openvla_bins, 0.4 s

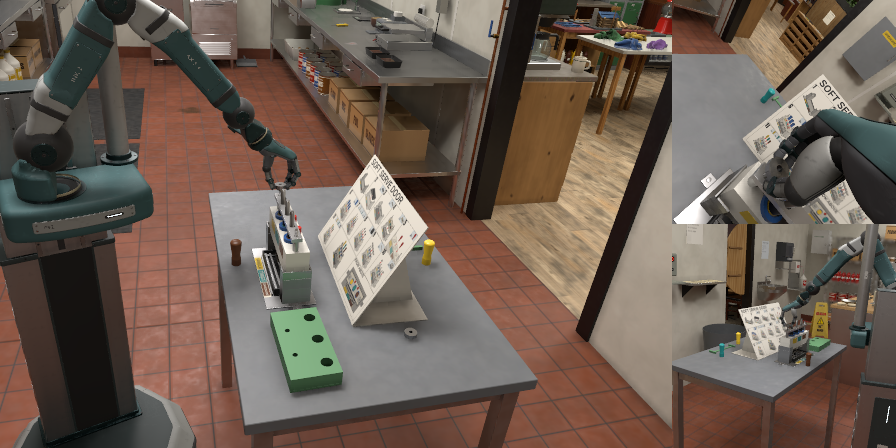R -148 -107 1498, -6 88 47, 90 -16 40, 22, tips 15 27 124, 21 65 125, 4 63 125. Base. Camera 1714, 7 -87 -49

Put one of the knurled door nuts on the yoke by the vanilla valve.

127 135 132 128 128 128 20 127 127 129 128 128 128 128 128 128 128 128 128
